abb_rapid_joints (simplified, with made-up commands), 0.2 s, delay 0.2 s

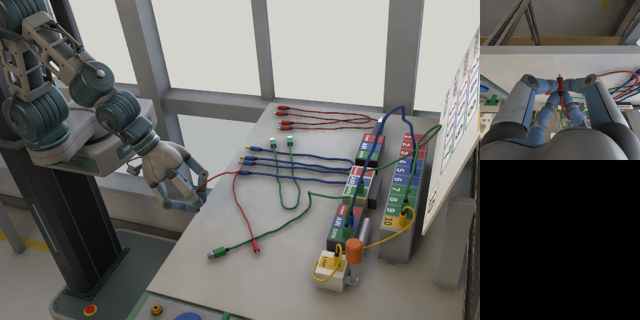R joints 85 -76 9 132 -5 6 -52, 501 -204 927, 55 0 -84, 59 71 39, 6, tips 0 -16 156, 18 0 157, 0 9 153, -8 0 152. Torso joints 580. Base. Camera 983 -901 1634, -37 72 -59, 92 38 -12
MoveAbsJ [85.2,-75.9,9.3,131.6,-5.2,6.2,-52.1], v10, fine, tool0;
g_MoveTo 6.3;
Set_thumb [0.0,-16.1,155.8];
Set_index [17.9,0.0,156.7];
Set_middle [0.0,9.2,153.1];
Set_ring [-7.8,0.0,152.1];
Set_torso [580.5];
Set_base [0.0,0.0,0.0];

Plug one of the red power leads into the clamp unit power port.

MoveAbsJ [84.9,-75.6,9.3,131.1,-5.4,6.0,-52.1], v10, fine, tool0;
g_MoveTo 0.0;
Set_thumb [0.0,8.7,140.0];
Set_index [-20.9,0.0,127.7];
Set_middle [0.0,-19.2,130.9];
Set_ring [19.0,0.0,130.8];
Set_base [-0.2,0.0,0.0];
